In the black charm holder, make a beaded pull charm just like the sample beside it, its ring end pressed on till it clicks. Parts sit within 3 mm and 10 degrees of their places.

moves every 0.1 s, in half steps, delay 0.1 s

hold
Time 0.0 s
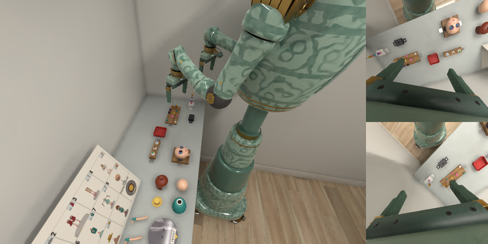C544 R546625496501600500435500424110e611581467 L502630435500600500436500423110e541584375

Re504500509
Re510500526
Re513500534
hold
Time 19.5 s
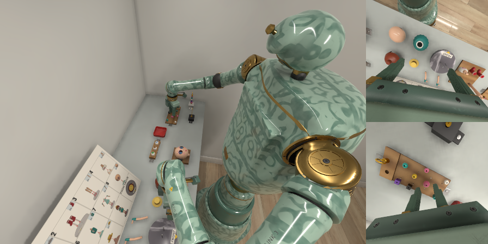C544 R494693473500600500553500415031e565627477 L502668314500600500501500400110e533606249

hold
hold
R502502499
R500514500
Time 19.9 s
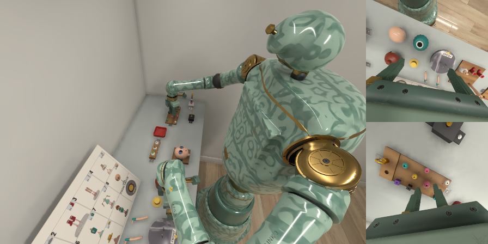C544 R494694473500600500553500415031e565627477 L502668314500600500501500400110e533606249

R501526502
R501528502
R500526500
R500516500
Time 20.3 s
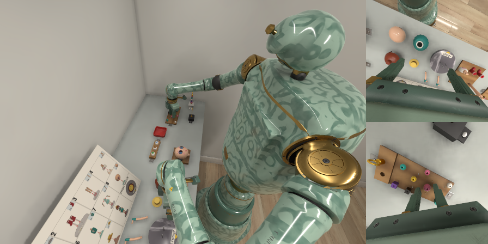C544 R494699474500600500553500415031e565628475 L502668314500600500501500400110e533606249

R500506500
hold
hold
R500500500500500500469
hold
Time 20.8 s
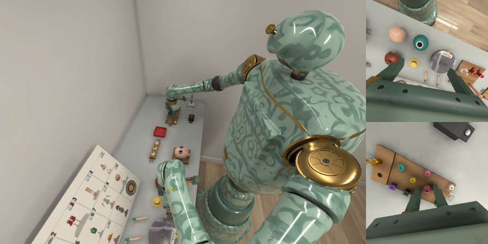C544 R494701474500600500553500415031e564629474 L502668314500600500501500400110e533606249

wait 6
R502500499
hold
hold
hold
R502488499
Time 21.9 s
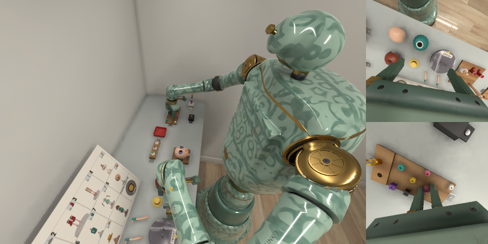C544 R494701474500600500553500415017e564629474 L502668314500600500501500400110e533606249

R502470499500498500500
R507446502500484500500
R518430502500470500500
R532426500498464501500
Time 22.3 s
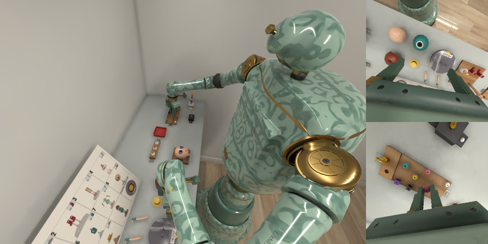C544 R495692474500600501559501420017e566627477 L502668314500600500501500400110e533606249

R545428500497462499500e540454543
R558434499499460498500
R568444499499460498500
R577454500499462498500
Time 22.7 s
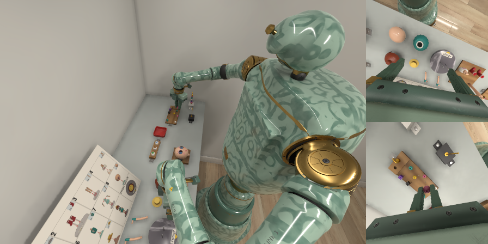C544 R506678474499600501580501440017e575616487 L502668314500600500501500400110e533606249

R580464501499462498500e556410539
R577478498499462498500e560440522
R569492497497462499500e563482503
R554502501500462500500
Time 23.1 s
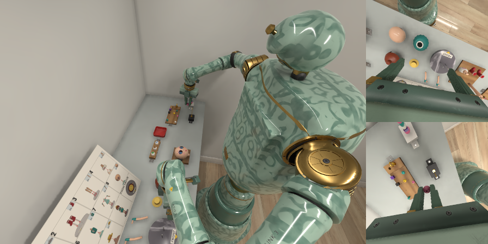C544 R522671473500600500594500465017e587600495 L502668314500600500501500400110e533606249

R537508503500464500500
R520508501500476500500
R506506500
hold
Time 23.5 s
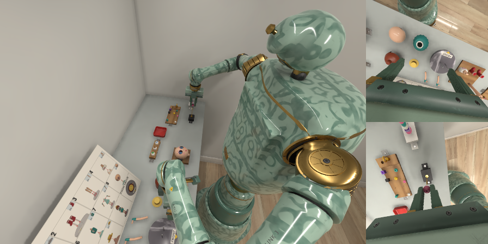C544 R528673474500600500599500486017e597602493 L502668314500600500501500400110e533606249

R500502500
hold
hold
hold
R502502499
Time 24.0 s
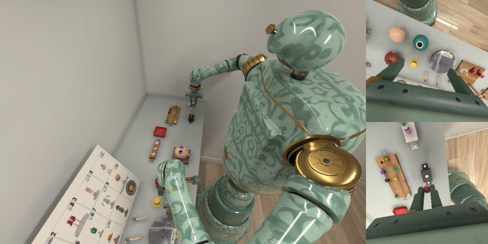C544 R528673474500600500599500486017e597602493 L502668314500600500501500400110e533606249

R502506499
R503508501
R501510502
R500510500
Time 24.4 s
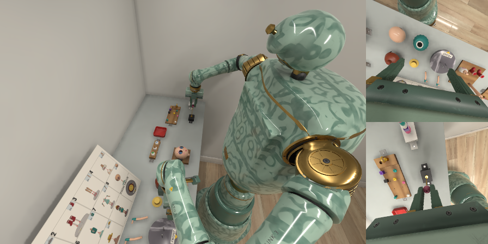C544 R529675474500600500599500486017e597603493 L502668314500600500501500400110e533606249

R500510500
R500510500
R502512499
R500508500
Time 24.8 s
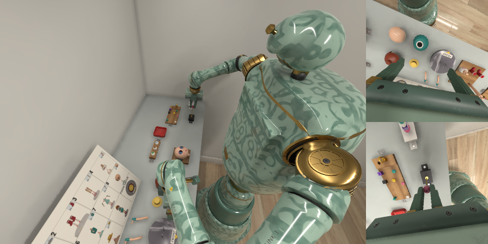C544 R529677474500600500599500486017e596604493 L502668314500600500501500400110e533606249

R500504500
hold
hold
hold
R500520500
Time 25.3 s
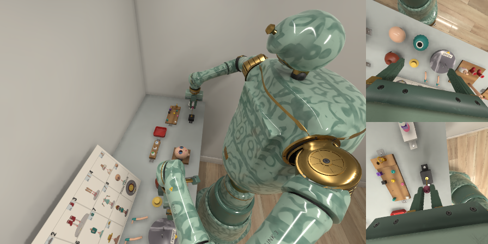C544 R529678474500600500599500486017e596605492 L502668314500600500501500400110e533606249

R500544500
R500558500
R500560500e502548478
R500554500e501546476
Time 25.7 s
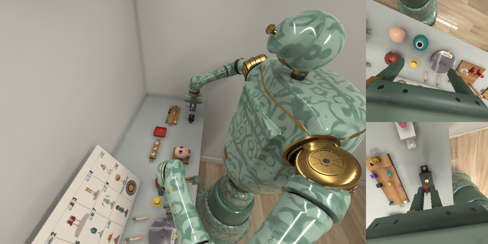C544 R529686474500600500599500486017e596610490 L502668314500600500501500400110e533606249

R500544500e501536480
R500526500
R500510500500500500514
hold
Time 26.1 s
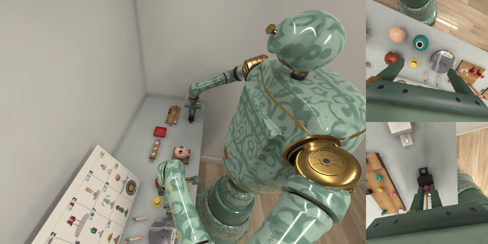C544 R529696474500600500599500486017e596617486 L502668314500600500501500400110e533606249

hold
hold
hold
hold
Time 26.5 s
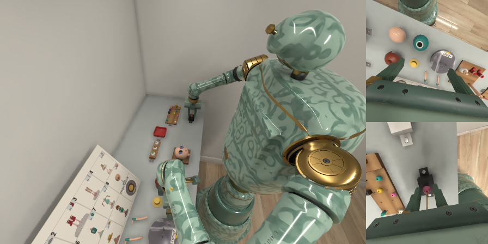C544 R529696474500600500599500486031e596618486 L502668314500600500501500400110e533606249

hold
R500484500500500500494
R500468500
R502452499
R502440499
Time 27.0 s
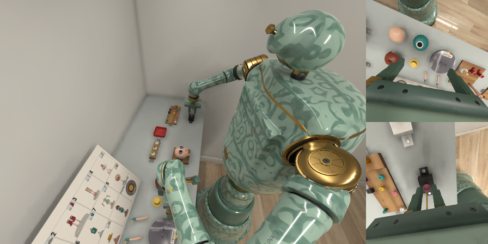C544 R529693474500600500599500486025e596615488 L502668314500600500501500400110e533606249

R501432502e502452521
R497432503
R473448514500502500500
R444468528
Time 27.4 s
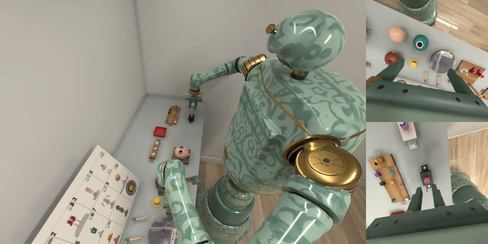C544 R528679474500600500599500486025e596605492 L502668314500600500501500400110e533606249

R424486538e435502504
R420500542e437538488
R420512542
R421522539
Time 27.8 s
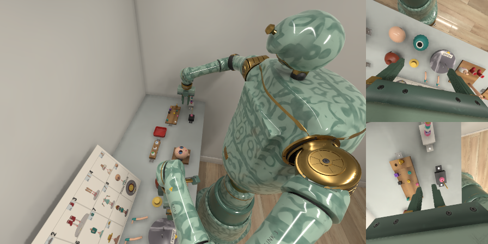C544 R514675482500600500599500484025e584605493 L502668314500600500501500400110e533606249

R422532536
R423540534
R436548529
R453554522503500501500
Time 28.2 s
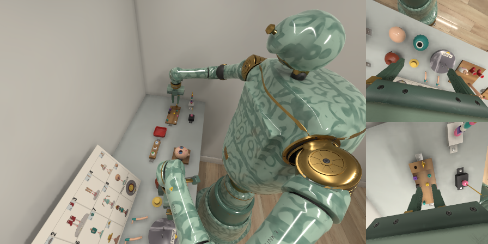C544 R497682490500600499599499484025e568618484 L502668314500600500501500400110e533606249

R473548513
R489538504
R496524501
R500512500
